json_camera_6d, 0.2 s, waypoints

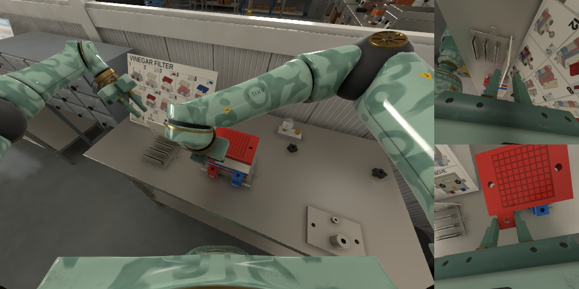R -17 33 437, 13 33 93, 92 30 -24, 31. L -292 -126 551, 50 67 55, 38 -74 56, 26. Base. Head 0 52. Camera 512, 0 -61 -79
{"right": {"position": [-0.017, 0.033, 0.437], "rotation": [0.358, -0.895, 0.266, 0.925, 0.300, -0.235], "gripper": 0.031}, "left": {"position": [-0.292, -0.126, 0.551], "rotation": [-0.781, 0.070, 0.621, 0.377, -0.740, 0.557], "gripper": 0.026}, "base": [0.000, 0.000, 0.000], "head": [-0.001, 0.909]}

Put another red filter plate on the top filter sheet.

{"right": {"position": [-0.016, 0.037, 0.440], "rotation": [0.351, -0.899, 0.260, 0.927, 0.296, -0.230], "gripper": 0.000}, "left": {"position": [-0.291, -0.126, 0.550], "rotation": [-0.781, 0.070, 0.621, 0.377, -0.740, 0.557], "gripper": 0.026}, "base": [0.000, 0.000, 0.000], "head": [-0.001, 0.909]}
